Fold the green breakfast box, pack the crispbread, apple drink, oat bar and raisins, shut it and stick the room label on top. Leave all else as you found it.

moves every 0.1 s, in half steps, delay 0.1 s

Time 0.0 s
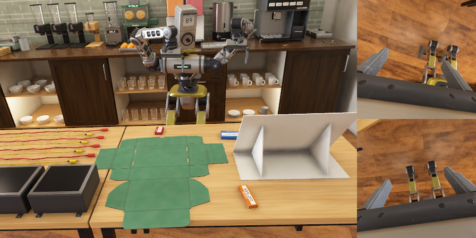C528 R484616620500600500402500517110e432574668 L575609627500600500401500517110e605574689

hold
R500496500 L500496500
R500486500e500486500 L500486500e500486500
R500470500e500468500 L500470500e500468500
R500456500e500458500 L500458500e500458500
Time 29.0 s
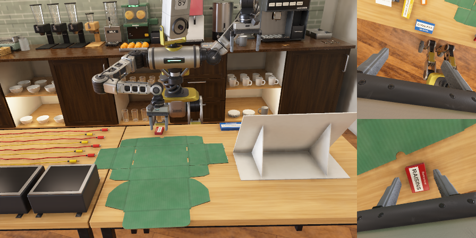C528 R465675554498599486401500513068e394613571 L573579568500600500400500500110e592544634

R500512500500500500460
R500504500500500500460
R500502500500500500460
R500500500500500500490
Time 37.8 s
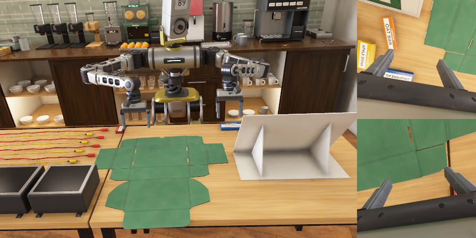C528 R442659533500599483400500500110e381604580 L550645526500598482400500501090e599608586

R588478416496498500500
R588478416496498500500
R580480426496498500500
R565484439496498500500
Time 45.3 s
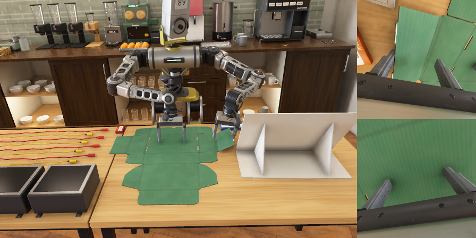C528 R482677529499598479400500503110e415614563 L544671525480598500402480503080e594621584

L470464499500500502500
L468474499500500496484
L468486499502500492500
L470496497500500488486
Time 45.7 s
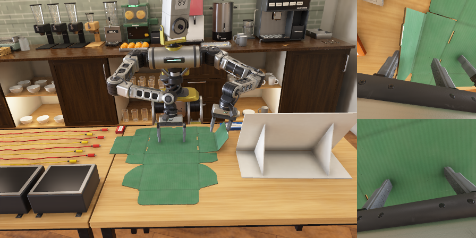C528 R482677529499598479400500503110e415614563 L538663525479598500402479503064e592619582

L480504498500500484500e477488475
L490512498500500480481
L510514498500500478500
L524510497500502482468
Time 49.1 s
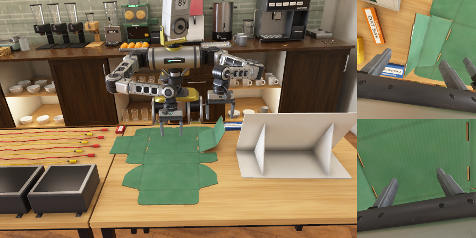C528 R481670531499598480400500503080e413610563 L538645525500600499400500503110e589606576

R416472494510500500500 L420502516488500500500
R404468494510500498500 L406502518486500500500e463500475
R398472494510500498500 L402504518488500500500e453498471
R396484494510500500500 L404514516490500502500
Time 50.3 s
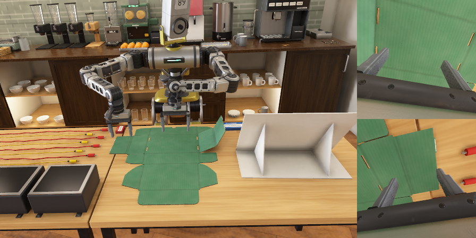C528 R420667528503600498400503502080e376606586 L486664531500598481400500503110e556616562

R488502500502500500500 Le494498498
hold
hold
R500502500
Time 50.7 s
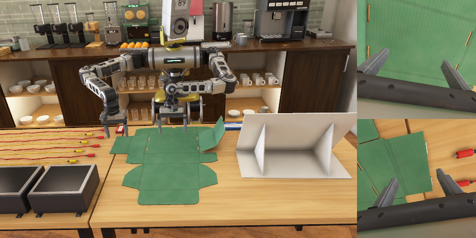C528 R416667528504600500400504502080e374607587 L483666531500598480400500503110e553616562

hold
L500500500
R500502500 L500498500
hold
hold
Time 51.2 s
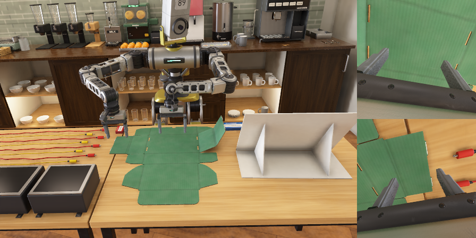C528 R416667528504600500400504502080e374607587 L483666531500598480400500503110e553616562

hold
R502518500500500492500 L500514502
R504538500500500484500 L498528502
R504554500498500480500 L498540500
R504556500498502480500 L498544500
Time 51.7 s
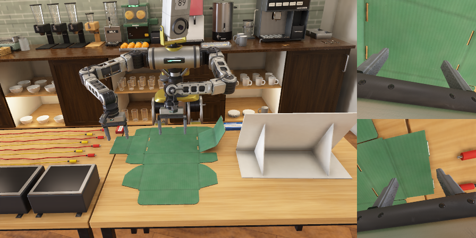C528 R417673528511599500401511502080e373610589 L483670531500598480400500503110e553619563

R504538500500502486500e498510506 L500538500
L500528500
R502522500 L498524496
L498522498
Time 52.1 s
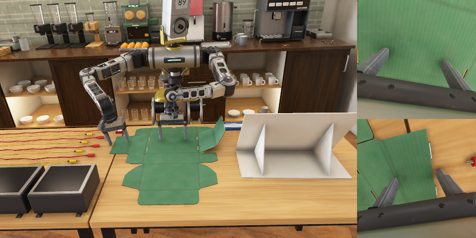C528 R417676528517598499402517503080e373610590 L483677532500598480400500503110e552622564

L500520498
L500526498
R512522500 L500528498
R520520498
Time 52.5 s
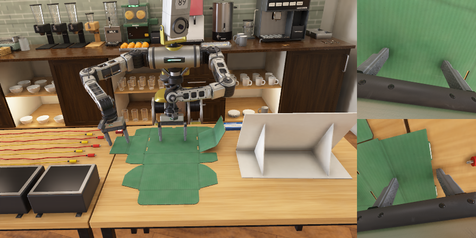C528 R417677528517599499401517503080e373610589 L483677532499598479400500503110e552622564

R522516498
R526510501500498492500
R526502501500498492500
R522492498500498494500
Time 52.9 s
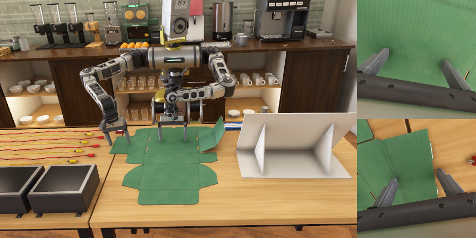C528 R419677528515599499401515503082e374610589 L483677532499598479400500503110e552622564

R524474499500498490500
R530458499500498486500
R540452497500498486500
R548456497500498488493
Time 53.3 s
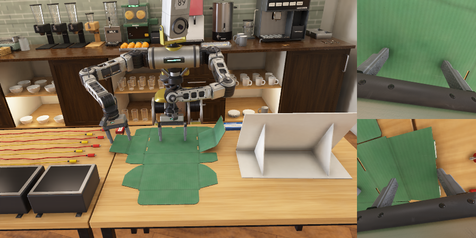C528 R420672528517599499402517503083e373609589 L483677532500598480400500503110e552622564

R556464497500498492500
R560478499500498494485
R534486497500502504500 L498528500
R526492497502502510486
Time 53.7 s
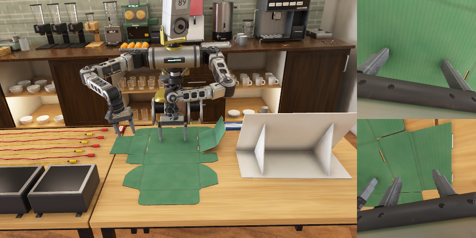C528 R429664528520598499402520502064e376607586 L483677531499598480400500503110e552622564

R520504496502500516500
R508512496502500520482
R488510498502500520500
R472508497502500518500
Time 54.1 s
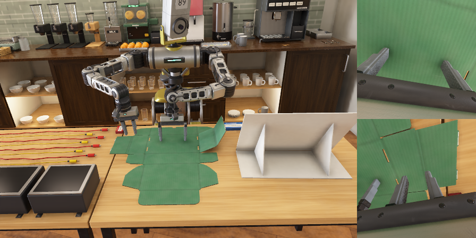C528 R433664528508600499400508503032e380606581 L483677531500598480400500503110e552622564

R478506498500500510500
hold
hold
R498502498500500500468
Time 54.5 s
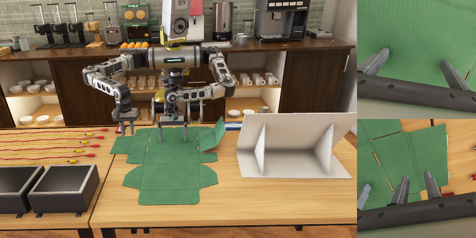C528 R429664528500600499400500503032e380605581 L483677531500598479400500503110e552622564

hold
hold
R500502496
hold
hold
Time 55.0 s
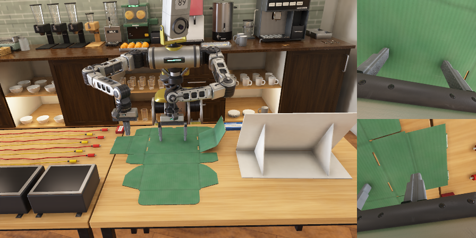C528 R429664528500600499400500503000e380605581 L483677531500598479400500503110e552622564

hold
hold
hold
R498504496
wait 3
R500490496
R498474496
R488458496 L500528500
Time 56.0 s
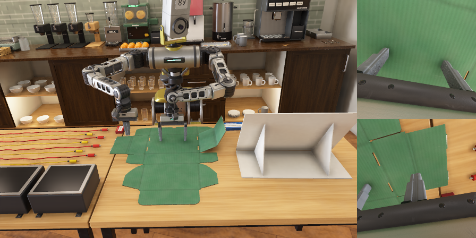C528 R429663528500600499400500503000e380605580 L483677531500598480400500503110e552622564

R476452497500500498500
R464464499500500494500
R458482499502500494540
R470494497502500496540
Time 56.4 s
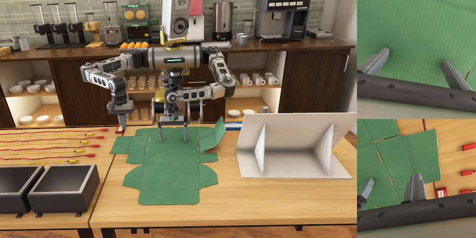C528 R424654528503600499400503503000e376602584 L483677531499598479400500503110e553622564

R490500496500500500540
R498504496500500500540
R500504496502500500540
R500502498502500500529
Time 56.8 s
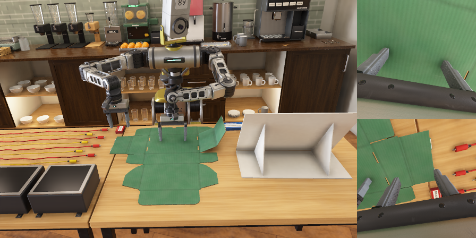C528 R421653527504600499400504503094e376602585 L483677531499598479400500503110e553622564

R500502498
hold
R498506496
R500522496
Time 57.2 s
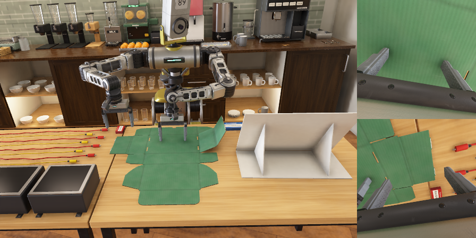C528 R421653527503600500400503503110e376602585 L483677531499598479400500503110e553622564

R500544498500500498500
R498576498500500492500
R498598496500500486500e492532514
R502598496498500480500
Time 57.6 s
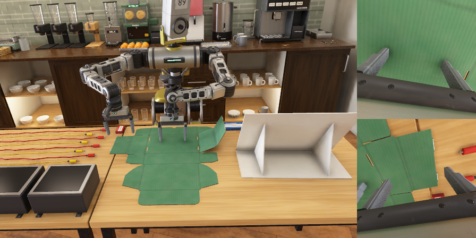C528 R421665527507600500400507503110e376605586 L483677531499598479400500503110e552622564

R504580498498500478500
R510546498
R518520496500500494500
R520516498
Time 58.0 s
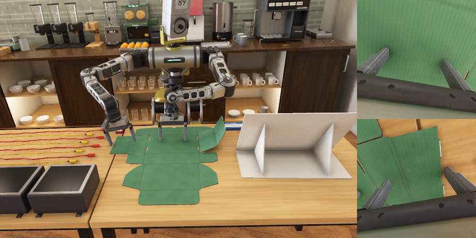C528 R422676527516599499401516503110e375611587 L483677531499598479400500503110e552622564

R524510499
R526502499500498492500
R522494498500498494500
R520476498500498490500
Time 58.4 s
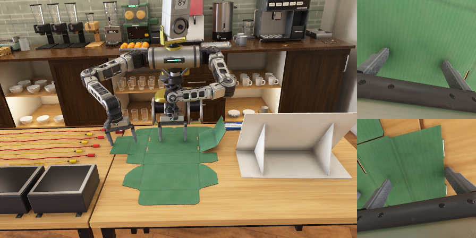C528 R423676527515599499401515503110e376610586 L483677531500598479400500503110e553622564

R524458499500498486491
R530452499500498486500
R540456499500498486484
R542466497500498492500
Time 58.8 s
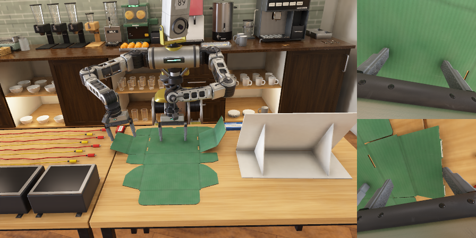C528 R425666527518598499402518503091e375607587 L484677531499598479400500503109e553622564

R546478499500498496480 L496528502
R546492499500498498500
R548510499502498502478
R536524499502498508500
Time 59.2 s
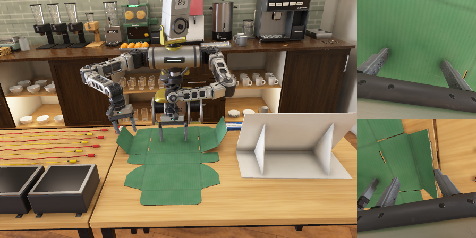C528 R429660527514599498401514503058e377605584 L484677531500598479400500503109e553622564

R524540499504498512480
R502544500504500512500
R480550500504500512468
R482548500502498506500 L496528502504500500500
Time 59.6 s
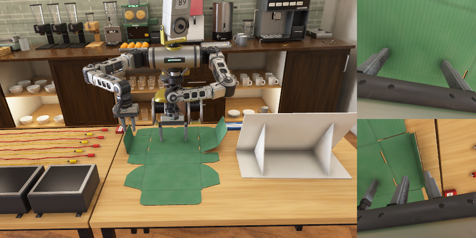C528 R431659527501600499400501503018e381604579 L484677531500598478400500503109e553622564

R492548500
hold
hold
hold
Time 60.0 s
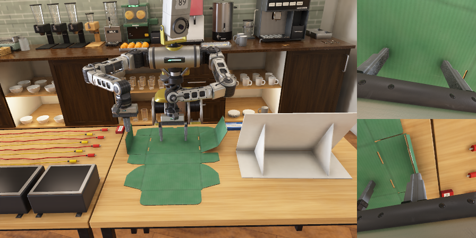C528 R430659527500600498400500502000e381603580 L484677531499598478400500503109e553622564

R496530500
R496512500
R498498500
R500486500502500498540
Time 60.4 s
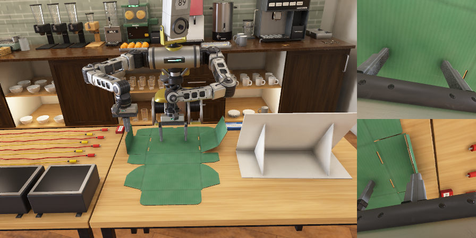C528 R430658527500600499400500502000e381603580 L484677531500598479400500503109e553622564

R512480498500500484540
R518484496499500472540
R496500498499500474540
R468514499500500482500
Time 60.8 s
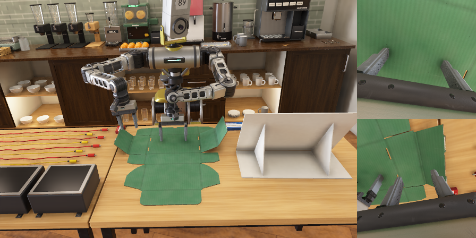C528 R432655527513599499401513502073e379603582 L484677531500598479400500503109e553622564

R458524499500500490500
R464530497500500494500
R478522498
hold
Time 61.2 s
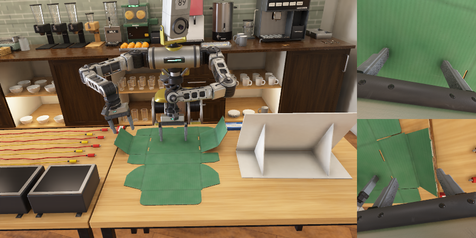C528 R425660527520598499402520502080e374606587 L484677531500598479400500503109e553622564

hold
hold
R502524498e500500500
R508540498
R512532496500500496500
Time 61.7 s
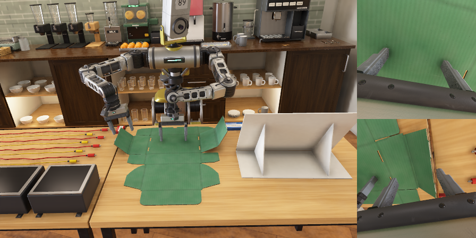C528 R425661527520598499402520502080e374606588 L484677531500598479400500503109e553622564

R516514496500500496496
R518498496
R522490496502500502488
R526490497502502508500
